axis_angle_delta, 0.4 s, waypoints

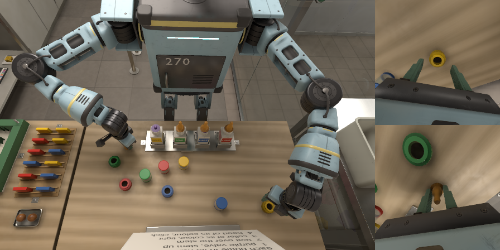R 318 -280 19, 0 -1 -100, -65 -76 1, 28. L 589 315 62, 0 0 -100, 65 76 1, 68. Base. Camera 678 -50 863, -48 5 -88, 2 100 4

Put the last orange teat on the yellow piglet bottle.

right position: 0.0 0.0 1.0; rotation: -0.02 0.05 1.00 0.5; gripper: 1.7
left position: 0.0 0.0 0.0; rotation: -0.46 0.78 -0.43 0.1
